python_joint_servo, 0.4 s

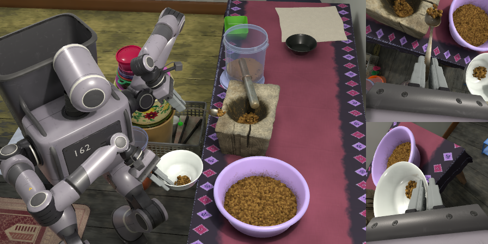R joints 99 6 -77 106 -123 82 101, 436 100 168, 63 40 -66, 15 -90 -40, 11. L joints 13 138 44 130 -50 99 105, 252 295 269, 34 42 -84, 79 -61 1, 13. Torso joints 117. Camera 1407 -470 1492, -61 40 -68, 59 80 -5
right.servo_j([1.731, 0.107, -1.347, 1.851, -2.139, 1.438, 1.761])
right.gripper.move(0.011)
left.servo_j([0.224, 2.407, 0.760, 2.271, -0.878, 1.726, 1.835])
left.gripper.move(0.013)
torso.move(0.117)

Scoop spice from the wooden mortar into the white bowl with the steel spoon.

right.servo_j([1.729, 0.110, -1.344, 1.854, -2.140, 1.436, 1.764])
right.gripper.move(0.000)
left.servo_j([0.098, 2.442, 0.637, 2.213, -0.975, 1.775, 2.094])
left.gripper.move(0.000)
